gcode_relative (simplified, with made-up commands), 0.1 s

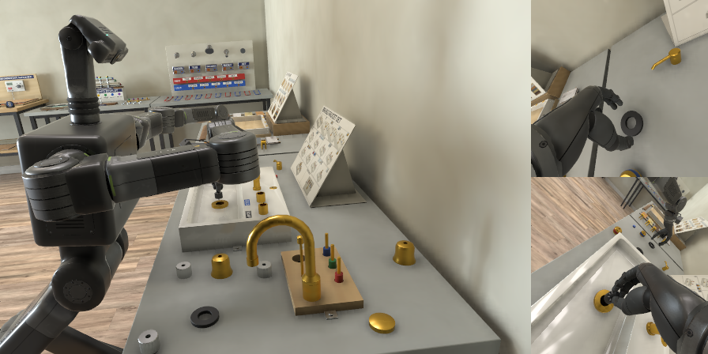R 294 256 98, -1 1 -100, -13 99 1, 1, tips 15 40 124, 24 59 126, 6 52 125, -10 43 56, -22 42 51. L 399 800 50, 1 0 -100, -92 -38 -1, 65, tips 15 -7 125, 24 -86 126, 6 -86 126, -10 -40 66, -21 -39 60. Base. Camera 361 -895 519, 7 94 -33, 99 -10 -6

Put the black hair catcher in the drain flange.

T1 G91 G1 X0.1 Y0.1 Z-2.7 A0.0 B0.0 C0.0 S0.0
T2 G91 G1 X0.0 Y0.0 Z0.0 A0.0 B0.0 C0.0 S64.5
